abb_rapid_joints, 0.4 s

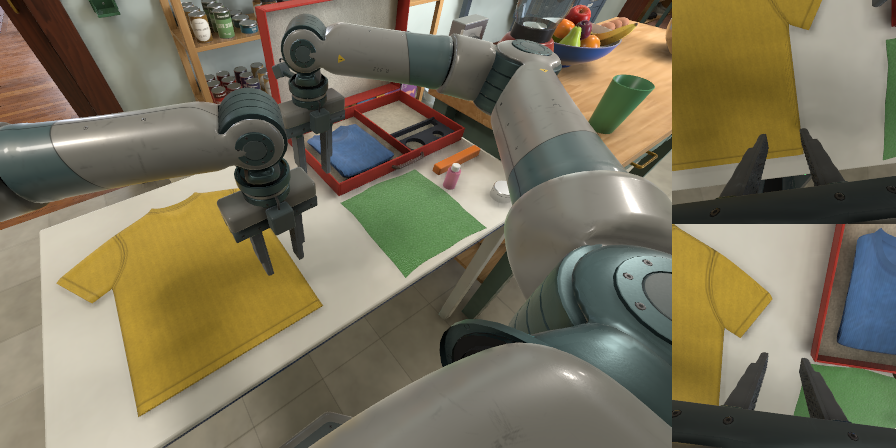R joints 87 51 -81 105 -90 97 -126, 590 -298 106, -1 0 -100, 0 -100 0, 48. L joints 91 -1 -88 108 91 -91 110, 423 -133 99, 0 0 -100, 1 -100 0, 49. Torso joints 627. Base. Camera 121 -45 548, 54 -36 -76, -55 -83 0
T_ROB_R: MoveAbsJ [86.7,50.6,-81.3,105.4,-90.3,96.7,-125.5], vmax, fine, tool0;
T_ROB_R: g_MoveTo 48.0;
T_ROB_L: MoveAbsJ [91.1,-1.2,-88.2,108.1,91.2,-91.3,109.8], vmax, fine, tool0;
T_ROB_L: g_MoveTo 48.7;
Set_torso [626.7];
Set_base [0.0,0.0,0.0];

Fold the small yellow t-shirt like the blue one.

T_ROB_R: MoveAbsJ [83.0,38.2,-83.4,91.7,-95.7,92.5,-127.1], vmax, fine, tool0;
T_ROB_R: g_MoveTo 34.0;
T_ROB_L: MoveAbsJ [86.9,-3.7,-92.6,111.5,85.9,-89.0,115.8], vmax, fine, tool0;
T_ROB_L: g_MoveTo 33.8;
Set_base [0.0,-0.1,0.0];
